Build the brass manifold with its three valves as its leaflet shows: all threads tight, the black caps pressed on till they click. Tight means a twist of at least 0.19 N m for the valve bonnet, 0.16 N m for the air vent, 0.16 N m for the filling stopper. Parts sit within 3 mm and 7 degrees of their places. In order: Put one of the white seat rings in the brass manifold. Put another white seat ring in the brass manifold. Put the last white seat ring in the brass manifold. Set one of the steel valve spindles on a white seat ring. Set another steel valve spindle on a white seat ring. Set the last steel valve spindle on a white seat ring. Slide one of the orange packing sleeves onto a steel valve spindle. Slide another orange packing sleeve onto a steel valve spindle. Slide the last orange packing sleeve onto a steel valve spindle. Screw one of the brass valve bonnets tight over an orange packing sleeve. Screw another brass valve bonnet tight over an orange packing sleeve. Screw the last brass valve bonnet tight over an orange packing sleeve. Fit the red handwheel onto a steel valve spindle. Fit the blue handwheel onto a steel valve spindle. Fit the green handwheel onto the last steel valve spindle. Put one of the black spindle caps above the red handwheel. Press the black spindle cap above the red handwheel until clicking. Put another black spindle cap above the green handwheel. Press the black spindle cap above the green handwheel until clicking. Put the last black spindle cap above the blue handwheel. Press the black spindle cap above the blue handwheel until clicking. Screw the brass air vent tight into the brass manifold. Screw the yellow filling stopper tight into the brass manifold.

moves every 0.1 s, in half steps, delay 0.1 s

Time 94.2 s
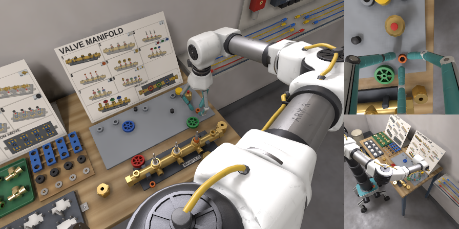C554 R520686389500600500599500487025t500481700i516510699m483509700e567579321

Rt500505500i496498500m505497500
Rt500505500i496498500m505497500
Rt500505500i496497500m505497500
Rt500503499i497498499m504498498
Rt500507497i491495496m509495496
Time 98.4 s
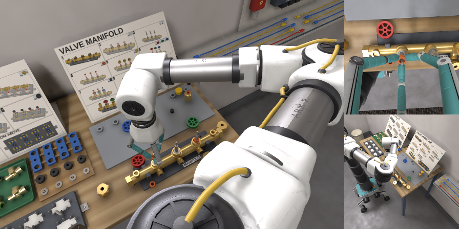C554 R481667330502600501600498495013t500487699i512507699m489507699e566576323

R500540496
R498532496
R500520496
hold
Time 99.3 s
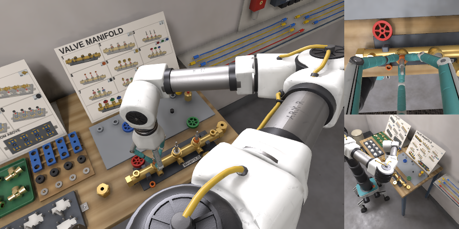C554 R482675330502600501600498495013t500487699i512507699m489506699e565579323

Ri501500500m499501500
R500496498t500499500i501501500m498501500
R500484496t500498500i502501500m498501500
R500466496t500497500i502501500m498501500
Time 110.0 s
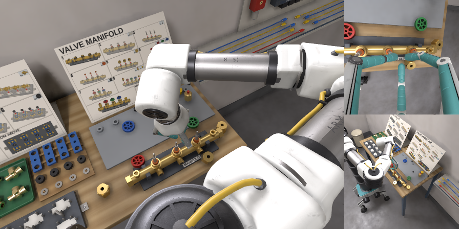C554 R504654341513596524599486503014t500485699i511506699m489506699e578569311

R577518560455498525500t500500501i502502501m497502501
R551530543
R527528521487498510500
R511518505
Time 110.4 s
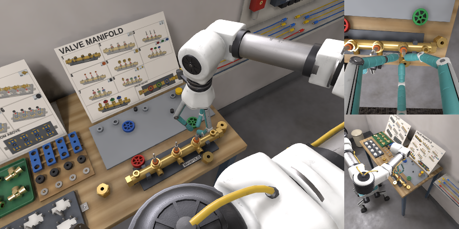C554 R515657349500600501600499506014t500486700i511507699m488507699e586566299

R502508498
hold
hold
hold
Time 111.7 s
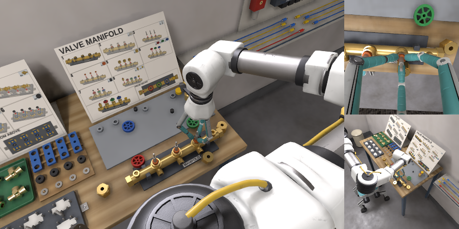C554 R516672350500600500600500506014t500486700i511507699m488507699e584569302

R500506498
R500500498
hold
Ri501500500
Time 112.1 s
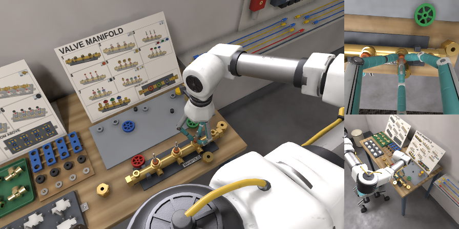C554 R516674349500600500600500506015t500486700i512507699m488507699e584569302

hold
R498498498500502500500t500494499i506503500m495503500
R498498498500504500500t500492499m493504500
Rt500494500
R498498496m498501500
R500488496t500501500
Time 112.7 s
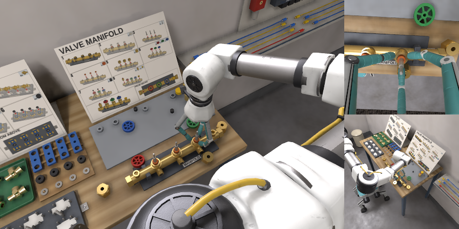C554 R516674350500600500600500505029t500479699i517510699m481511699e584569302

R500474496t500501500m501499500
R500448498
R498424496502502500500
R501420490504504502500t500494500i506503500m495503500
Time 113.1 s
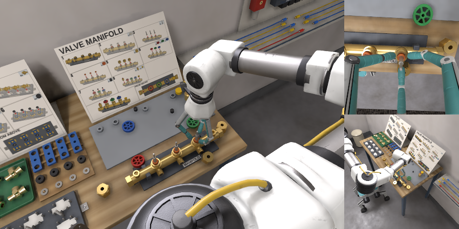C554 R516670350499600500600501504028t500479699i518510699m482510699e585569301

R508438481511506505500t500490500i509505500m491505500
R521478468517508510500
R533524452522510514500
R543560439524510515500m499501500e545474394
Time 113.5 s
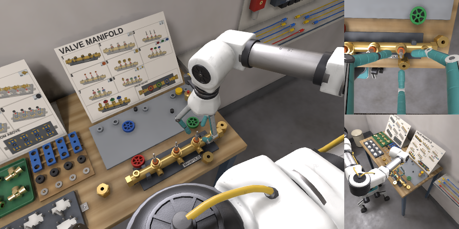C554 R517662347496600506600503501047t500470699i526515699m474515699e588565295

R549582432524510515500e538478393
R543582435524510515500
R534568444522510516500
R522546461515508512500
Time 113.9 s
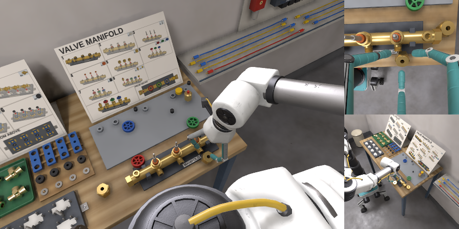C554 R524674339489597520599512496048t500469699i527515699m474515699e594561279

R511524477
R503508490504502504500
R500500496
hold
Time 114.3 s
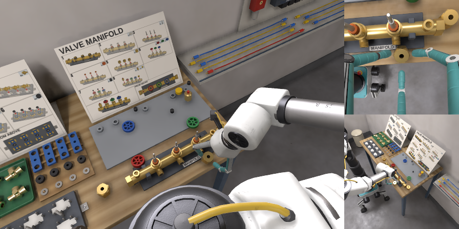C554 R527678336485596525598516494048t500469699i527515699m474515699e596559273

hold
R496508498
R492518501502500500500
R491532505
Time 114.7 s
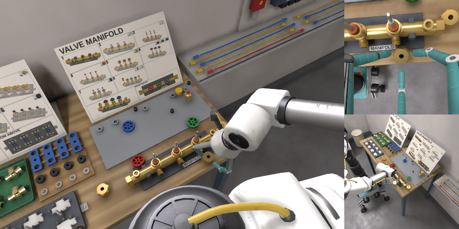C554 R526679336485595526598517494048t500469699i527515699m474515699e596559272

R491538509
R491536509
R493530507t500502500i498499500m502499500
R494520503t500505500i496498500m504498500
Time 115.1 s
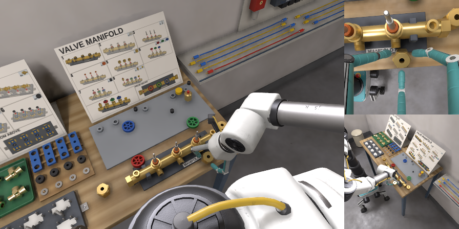C554 R525684337485595526598517495048t500470699i527515699m474515699e595561277

Ri496498500m504498500
Rt500505500i496498500m504498500
R498500498t500505500i496498500m504498500
Rt500505500i496498500m504498500
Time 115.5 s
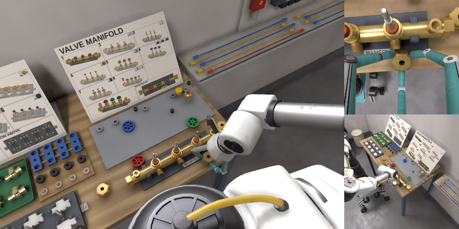C554 R525687338485595526598517495037t500476699i522513699m478513699e594562280

Rt500500501i496498500m504497500
Rt500503499i496497499m504497499
Rt500512496i486492495m514492495
Rt500520493i477487491m523487491
Rt500521493i474485490m525485490
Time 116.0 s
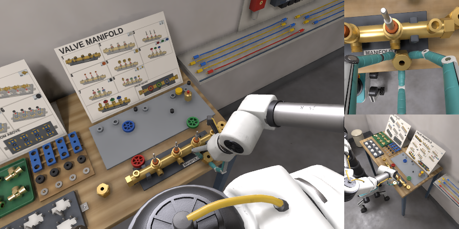C554 R525687338485595526598517495031t500479699i519511699m481511699e594562280

Ri475485490m525485490
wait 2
R499482492
R503464488
R506444483500498500500
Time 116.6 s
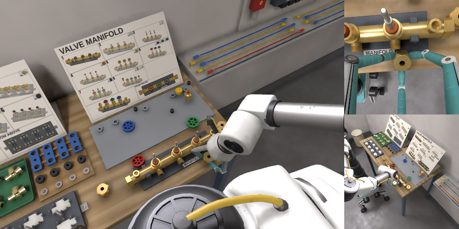C554 R525686338485595526598517494030t500480699i519511699m481511699e594562280

R508432479502494498500
R506432481502478498500
R504436485506458495500e509476439
R503442492505436491500
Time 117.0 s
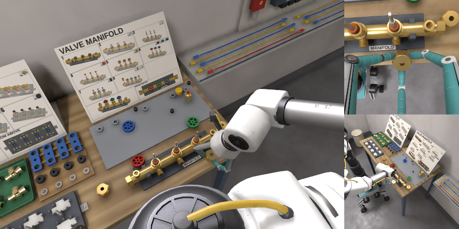C554 R526677335485595526599516498030t500480699i519512699m481511699e596558272

R500444498507420489500
R494448503507410487500
R489450511506406485500
R484452518506404485500
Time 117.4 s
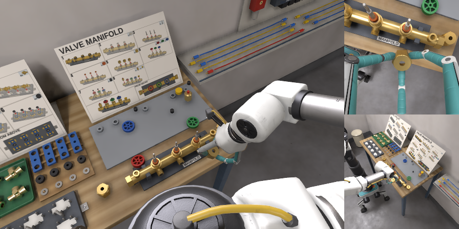C554 R527669334481595523593510536030t500480699i519512699m481511699e597554266

R480454522504404483500e495510529
R477456527502404482500e494522541
R473460531502404480500
R472462533500404478500
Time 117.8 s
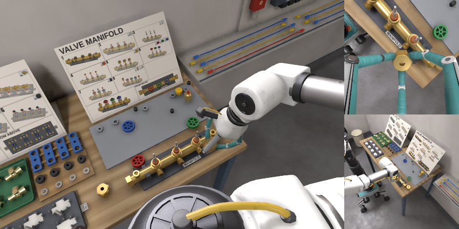C554 R524662337480597514562502578030t500480699i519512699m481511699e596555269

R470464536499406476500
R468466536499406474500
R466468534497408472500
R466472536497418474500
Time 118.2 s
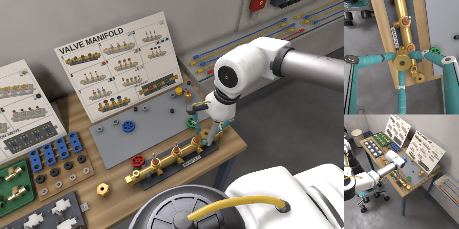C554 R521656342487599505515497599030t500480699i519512699m481511699e594559282

R468478534496432478500
R473496527498456484500
R482510516
R491514507t500518494i475484489m526485489
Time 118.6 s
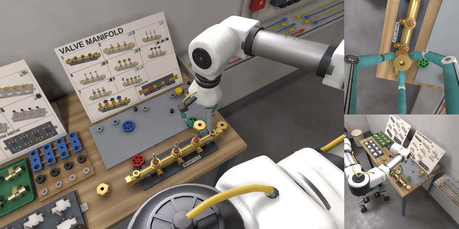C554 R516654348498600500474500597030t500480699i519512699m481511699e588565296

hold
R498502498
hold
hold
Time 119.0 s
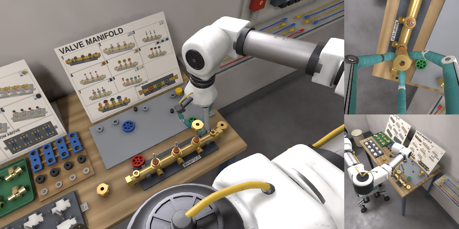C554 R516656349500600500471500596030t500479699i519511699m482511699e586566298

hold
R500508496502498502500
R502522496502498504500
R502540496
R502552496
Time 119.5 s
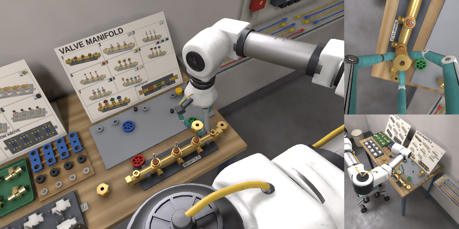C554 R516657349499600501470499595030t500479699i519511699m482511699e587566298

R500556496
R498552496
R498542498
R498530496
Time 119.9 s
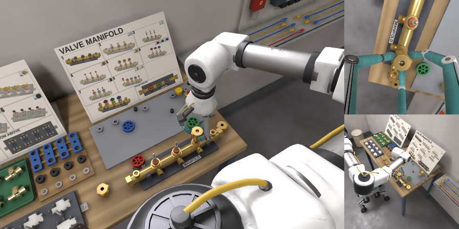C554 R516666349498600501470499595030t500479699i519511699m482511699e586567299

R498524498
R498522496
R498524498
R498524498
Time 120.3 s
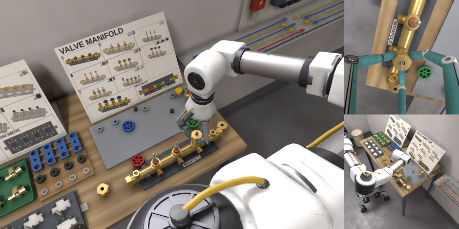C554 R516671349498600501470499595030t500479699i519511699m482511699e585569300

R498522498
R498516496
R498510496
hold
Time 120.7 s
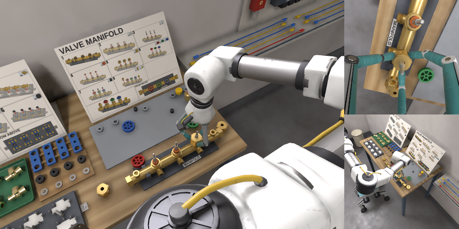C554 R516675349499600501470499595030t500479699i519511699m482511699e585570301

hold
hold
R498502496500544500500
R498500496500588500500
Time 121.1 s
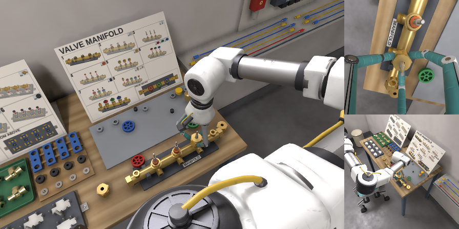C554 R516675349498600501470498595030t500479698i519511699m482511699e584570301

R496500496500624500500i475486490m524485490
R496500496500636500500
R496502496500642500500
R496500496500642500500
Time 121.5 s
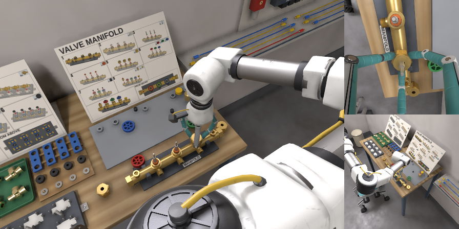C554 R516675349499600502523498597030t500479698i519511699m481511699e584570302

R496500496500644500500
R496500496500644500500
R496500496500644500500
R496500496500644500500
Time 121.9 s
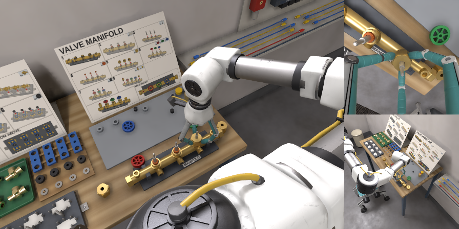C554 R515676349501600502585499553030t500479698i519511699m482511699e584571302

R496500496500644500500
R496500498500644500500e497498506
R496500498500644500500
R496500498500644498500
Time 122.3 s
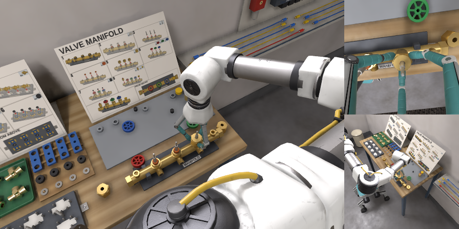C554 R515676349502600501597499477030t500479698i519511699m482512699e583571303

R496500498500644500500t500518495i474485490m524483490
R496500498500644500500
R498500498500644500500
R498500498500644500500
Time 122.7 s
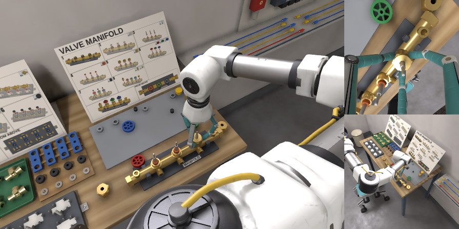C554 R515676349502600499553498415030t500480698i520511699m482512699e583571304

R498500498500644500500
R498500498500644500500i473487490m523483490
R498500498500644500500
R498500498500644500500
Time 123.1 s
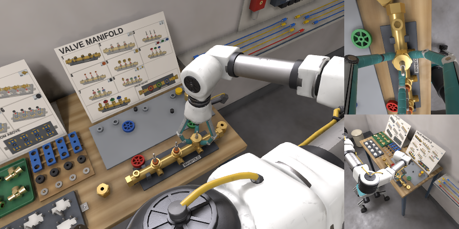C554 R515676350501600498478498403030t500479698i520511699m482511699e583572303

R498500498500644500500
R500500498500644500500
R500500498500644500500
R500500496500644500500
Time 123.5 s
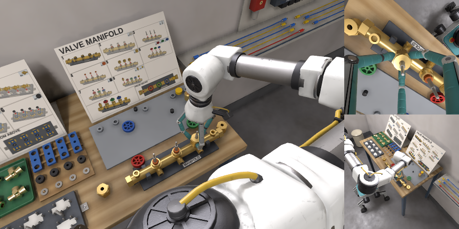C554 R516676350499600498415499447030t500479699i520511699m482511699e584572303

R498500496500644500500
R498500496500636500500t500514496i479490493m518487493
R498500496500602500500t500505499i493497498m506496498
R498500496500562500500t500499500i501500500m500501500
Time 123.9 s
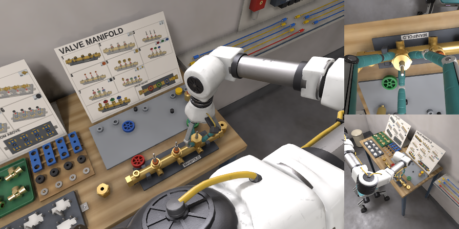C554 R516676350498600499402499521030t500479699i519511699m482511699e584571302

Rt500499500i501501500m499501500
Rt500499500i501501500m499501500
Rt500499500i501502500m498501500
Rt500495500i504503500m495502500
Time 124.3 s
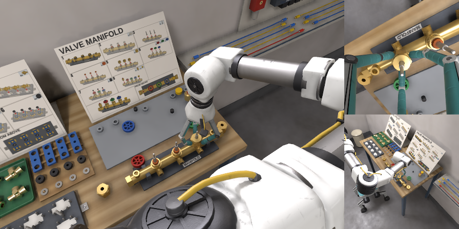C554 R516676350498600500411499546035t500476699i521511699m480512699e584571301

Rt500494500
Rm496502500
R498496498502496500500
R498496496502484498500
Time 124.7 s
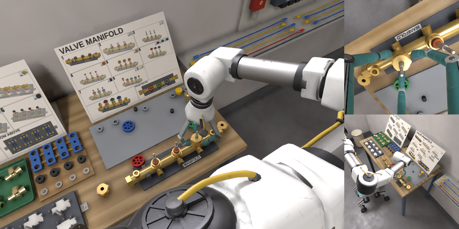C554 R515676349498600500412499547045t500470699i525514699m475514699e584571302

R496496496502458496500
R496496496502420496500
R498496498500390498500
R498496498500370500500
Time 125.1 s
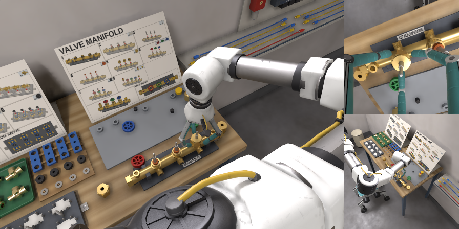C554 R515676349500600500404500529046t500470699i525514699m474515699e584572302

R500498498500364500500
R500498496500362500500
R500498496500360500500
R498498496500360500500
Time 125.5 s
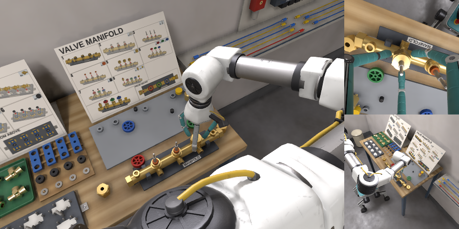C554 R515676349500600500409500458046t500470699i525514699m474515699e584572302

R498498498502360500500
R498498498502360500500
R498496498502360500500
R498496496500360500500
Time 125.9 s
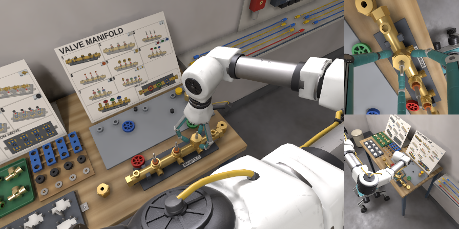C554 R515676349500600500464500407046t500470699i525514699m474515699e584572302

R500496496500360500500
R500498496500362500500
R500498498500362500500
R498498498500360500500
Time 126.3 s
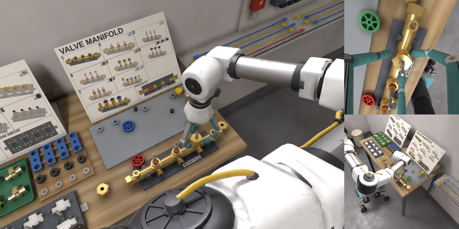C554 R515676349500600500539500408046t500470699i525514699m474515699e584572302

R498498498500360500500
R498498496500360500500
R498496496500360500500
R498496496500360500500
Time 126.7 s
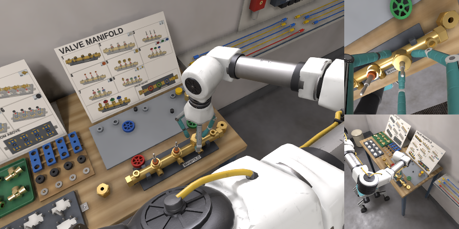C554 R515676349500600500592500460046t500470699i525514699m474515699e584572302

R500498498500360500500e504490500
R500498498500360500500
R500496498500362500500
R498498496500362500500
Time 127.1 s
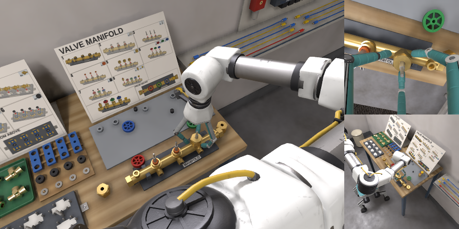C554 R515676349500600500593500536046t500470699i525514699m474515699e584572302

R498498496500360500500
R498498496500360500500
R498498498500374500500t500504500i496498500m503498500
R498496498500398500500
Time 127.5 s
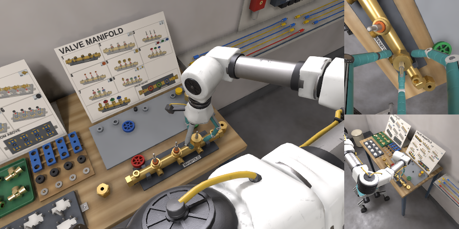C554 R515676349500600500543500590046t500470699i525514699m474515699e584572302

R500496498500430500500t500504500m503498500
R500496498500460500500t500504500i496498500m503498500
Rm503498500
R498498496t500504500i497498500m503498500
